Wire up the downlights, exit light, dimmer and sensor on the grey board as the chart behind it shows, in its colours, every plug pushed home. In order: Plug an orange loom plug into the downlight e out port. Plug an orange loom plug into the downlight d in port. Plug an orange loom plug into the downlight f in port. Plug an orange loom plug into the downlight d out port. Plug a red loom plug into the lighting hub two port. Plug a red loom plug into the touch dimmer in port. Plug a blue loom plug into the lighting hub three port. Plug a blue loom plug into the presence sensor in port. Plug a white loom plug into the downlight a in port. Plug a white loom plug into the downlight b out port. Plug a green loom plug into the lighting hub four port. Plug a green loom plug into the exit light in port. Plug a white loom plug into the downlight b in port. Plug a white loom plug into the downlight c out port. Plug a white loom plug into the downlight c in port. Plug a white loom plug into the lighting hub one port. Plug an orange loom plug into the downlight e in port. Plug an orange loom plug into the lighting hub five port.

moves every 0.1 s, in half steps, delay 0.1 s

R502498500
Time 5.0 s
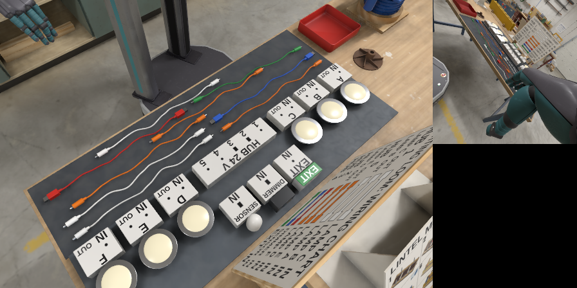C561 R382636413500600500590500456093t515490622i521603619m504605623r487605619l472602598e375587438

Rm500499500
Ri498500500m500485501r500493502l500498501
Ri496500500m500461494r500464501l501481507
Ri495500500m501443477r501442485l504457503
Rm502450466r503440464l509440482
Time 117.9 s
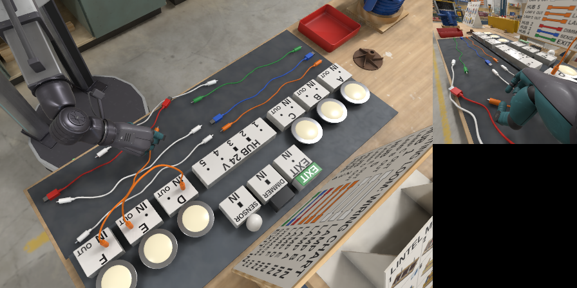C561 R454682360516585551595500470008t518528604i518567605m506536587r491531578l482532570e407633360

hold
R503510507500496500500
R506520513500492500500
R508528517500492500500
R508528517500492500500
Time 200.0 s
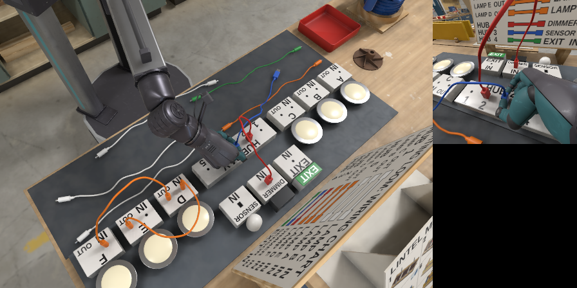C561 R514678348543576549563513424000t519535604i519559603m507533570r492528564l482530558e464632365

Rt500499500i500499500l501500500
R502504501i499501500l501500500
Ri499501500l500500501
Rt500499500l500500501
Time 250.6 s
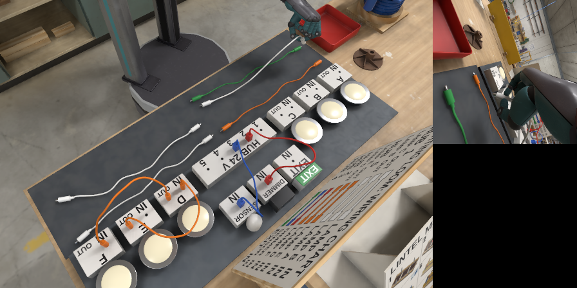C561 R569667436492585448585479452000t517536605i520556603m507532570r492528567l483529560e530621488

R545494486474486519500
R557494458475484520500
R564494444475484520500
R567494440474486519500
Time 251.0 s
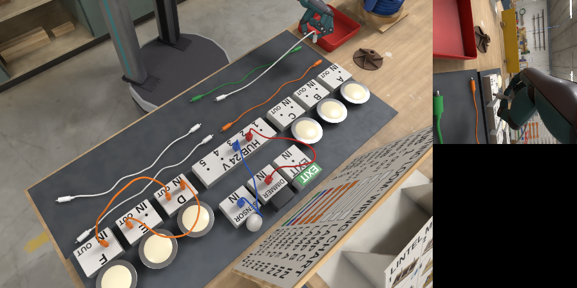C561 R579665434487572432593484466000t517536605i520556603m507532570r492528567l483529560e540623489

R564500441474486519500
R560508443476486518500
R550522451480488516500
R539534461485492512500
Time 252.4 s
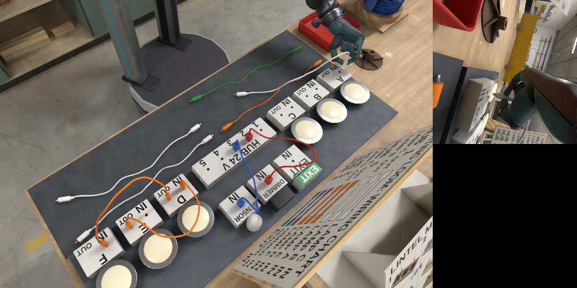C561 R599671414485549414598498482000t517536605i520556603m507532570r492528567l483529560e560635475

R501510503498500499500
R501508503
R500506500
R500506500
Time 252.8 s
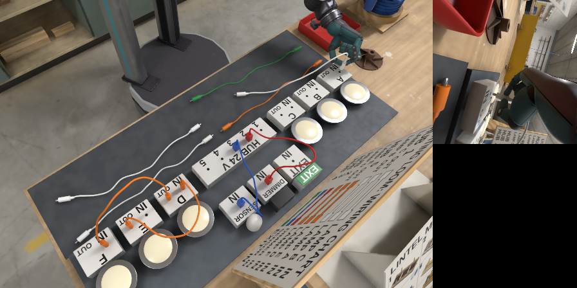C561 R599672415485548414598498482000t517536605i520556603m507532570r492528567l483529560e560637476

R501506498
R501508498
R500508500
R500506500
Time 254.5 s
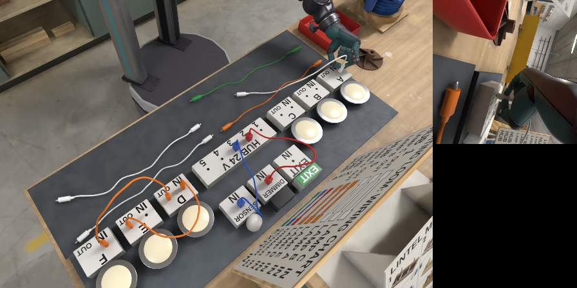C561 R599676415485548414598497482000t515536605i519556603m507533576r492529570l483531561e560641475

R499510497m500499496r500500496l501500498
R499512497
hold
Rm500501498r500500497l500500499
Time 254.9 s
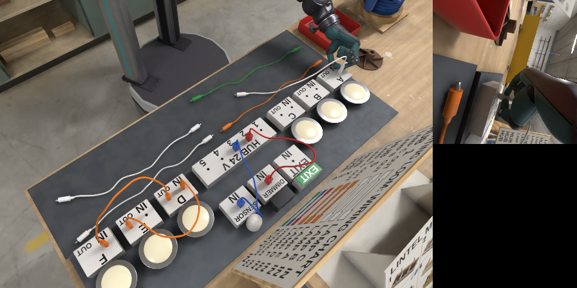C561 R599677415485549414598497482000t515537605i519556603m507532571r492529566l483530558e560641475

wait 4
R501500498t503511494i502490494
R502498497t501500500i500501500r500500501
Rt500499500r500500501
Rr500500499
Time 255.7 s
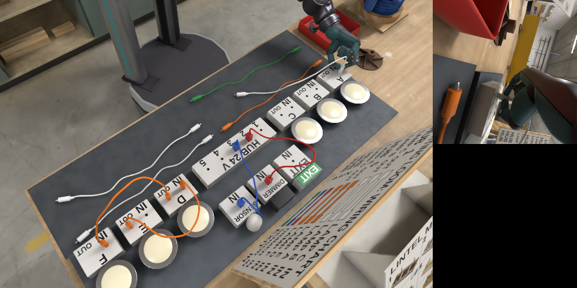C561 R599676415485549414598497482000t515536605i520557603m507533570r492529564l483530556e560641475

Rt499499499i499500500r500500499
Rt500499499i500501500
Rt500495500i499505501m500500501r500500501l500500501
Rt500491499i498510502m500502505r499501505l500501505
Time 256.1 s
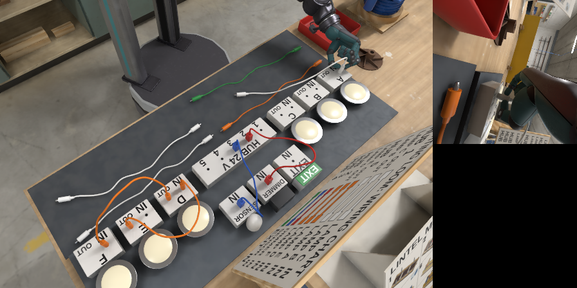C561 R599676415485548414598498482000t515534605i519559603m507533570r492528564l483530557e560641475

Rt502491499i498510502m500501510r499501505l500499507
R499502497t502497499i499506501m499502512l500501507
Ri500501500r500502507
Rt501502500m500501503r500502507l500501503
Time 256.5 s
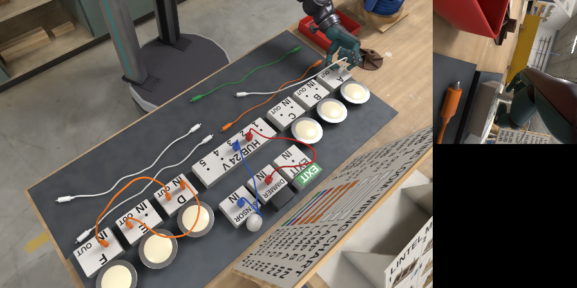C561 R599676415485548414598498482011t516526604i517569605m507534581r492530570l482531563e560641475

Rm500501503r500501506l500501502
Rm500501503l500501506
R503492507i500499500m500501504
R505478522t501504499i501496499m500500501r500500499l500500503
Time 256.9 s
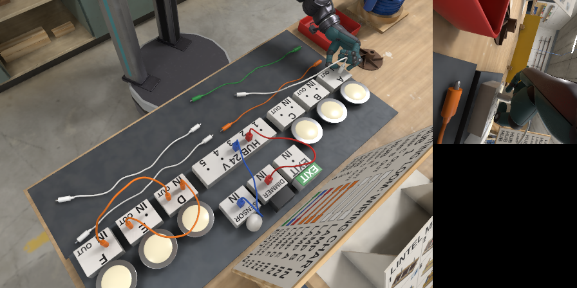C561 R599676415485548414598498482010t517527604i518568605m506536585r492531577l482532568e560641475

R500464540t500501500i500499500m500501501r499500500l500500501
R493454560t500504499i500496499m500500499r500500498l501500499
R477450569t500499500i499501500m500501501r500500501l500501501
R460454574i500501500
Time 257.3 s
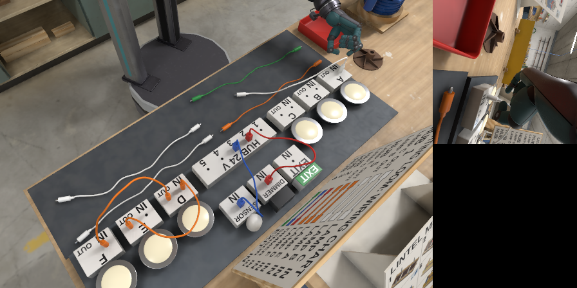C561 R598668425485548414598497482005t517530604i518565605m507536586r491531577l482532569e559635483

R444462569500504500500
R434468562500508500500
R430478536503516499500r500500499
R428490497504526498500
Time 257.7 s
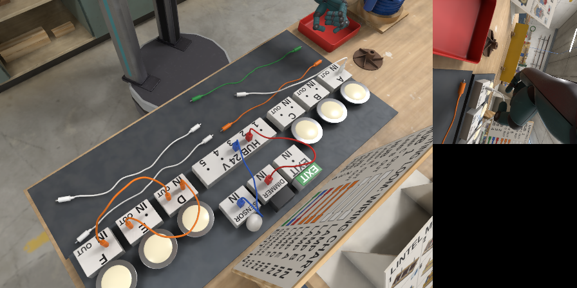C561 R585660440482549414598497478008t517528604i518567605m507537587r492531579l482533570e548626498

R435500468504534498500
R440504457504538498500
R446506454506538499500
R450506456506536499500
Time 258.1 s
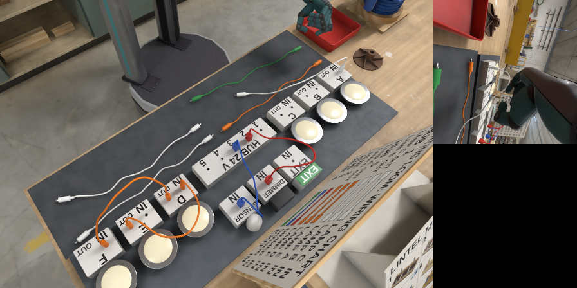C561 R571660434464552423589496455008t517528604i518567605m507537587r492531578l482533570e543624497

R450506456504536498500
R450506456504536498500
R450506456504536498500
R448506455504538498500
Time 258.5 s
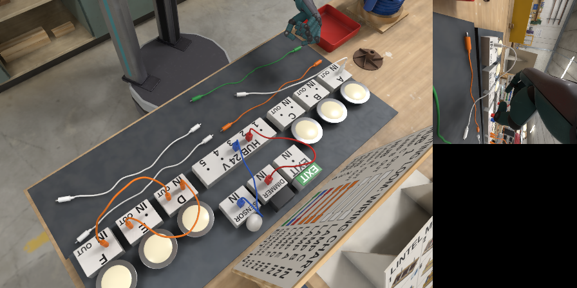C561 R559661426447555436575496434008t517528604i518567605m507537587r492531578l482533570e544624490

R449506453504538498500
R449504453503536499500
R448504455503536499500
R450506456504536498500
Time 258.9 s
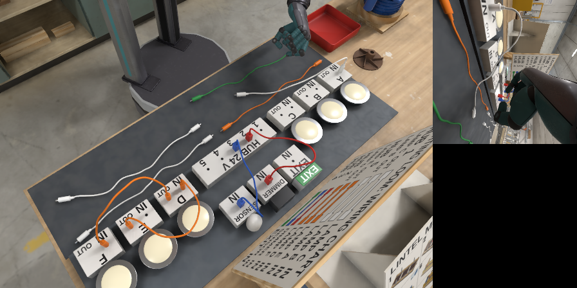C561 R547662417433558454555497416008t517528604i518567605m507537587r492531578l482533570e545624480

R446508454504536498500
R441512451504536498500
R441516451504532498500
R443524452503524499500
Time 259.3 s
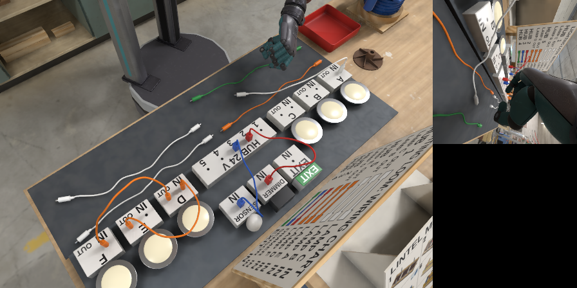C561 R534664409425561475531499405008t517528604i518567605m507537587r492531578l482533570e545624466

R453524463502514501500
R467520474500508500500
R480514483500504500500
R491506492
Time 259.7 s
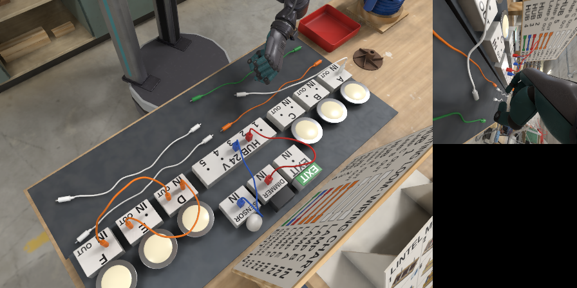C561 R525668402423561484521500402008t517528604i518567605m507537587r492531578l482533570e541628456

hold
R501500498500500500500
hold
hold
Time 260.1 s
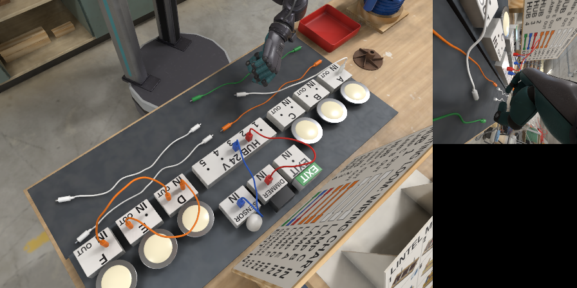C561 R524669401423561484521500402008t517528604i518567605m507537587r492531578l482533570e540629455

hold
hold
hold
R502500501
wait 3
R498516499500502500500
R494534498500506500500
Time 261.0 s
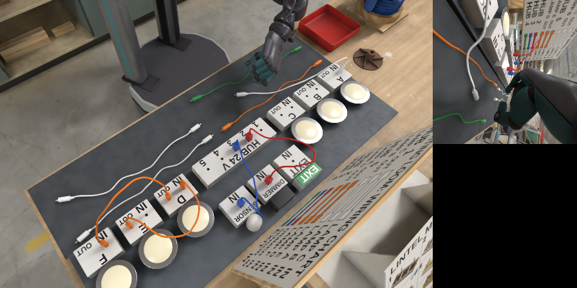C561 R524669401423561484521500402008t517528604i518567605m507537587r492531578l482533570e540629455

R489550498500508500500
R488560497500508500500
R488560497500508500500
R489554498500508500500
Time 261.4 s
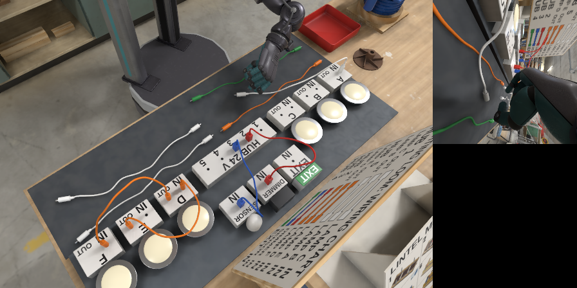C561 R522679401422561488516500401008t517528604i518567605m507537587r492531578l482533570e540637453

R492542497
R494532498
R498520499
R500510500
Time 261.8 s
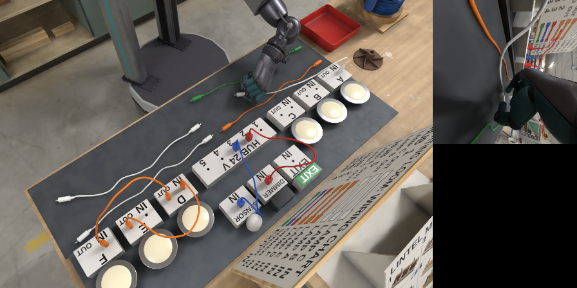C561 R520688401421561490512500401008t517528604i518567605m507537587r492531578l482533570e539645451

R500504500
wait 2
Rt500503500i500497500
Rt500505500i500496500
Ri500496500
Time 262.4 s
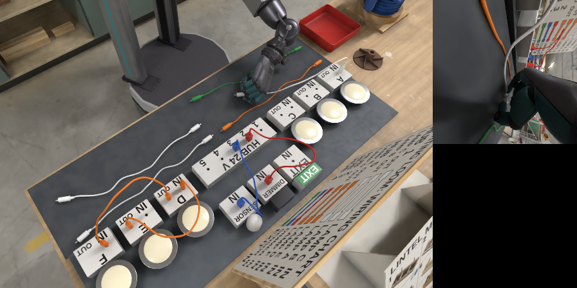C561 R520690401422561490512500401008t517529604i518566605m507537587r492531578l482533570e539646451

Ri501495499
Ri501495499
Rt500501500i501495499
Rt500502500i500495499
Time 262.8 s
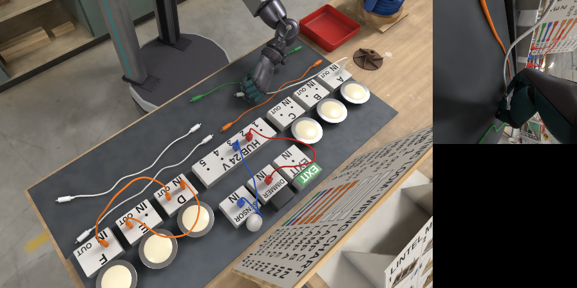C561 R520689401422561490512500401001t517534604i518562604m507537587r492531578l482533570e539646451

Rt500503500i500495499
Rt501502499i501497499
Rt501508495i502491494m500498496r500499497l501499498
Rt502514491i503486490r500499496l502499496
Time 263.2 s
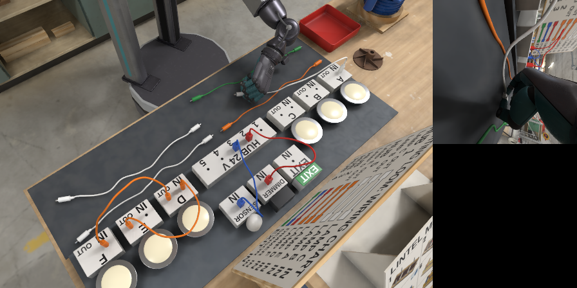C561 R520689401422561490512500401000t517535604i519559605m507537587r492531578l482533570e539646451

Rt502516491i503485489m500498496r500499496
Rt502517490i503484490m500498496r500499496l502499496
Rm500498496r500499496l501499496
Rm500499496r500499496l501499496
